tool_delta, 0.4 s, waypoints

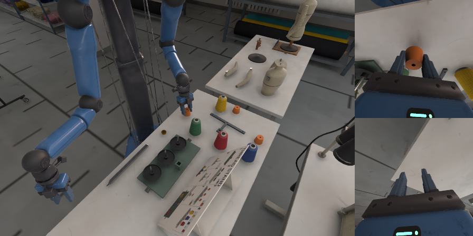R -462 749 256, 4 98 -20, 98 0 17, 40. L 50 830 822, 13 98 -17, 81 -1 58, 44. Base. Camera 884, -1 74 68, 100 1 0

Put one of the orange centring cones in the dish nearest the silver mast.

R500500500500500500500 L420376470504500518486 B500500500
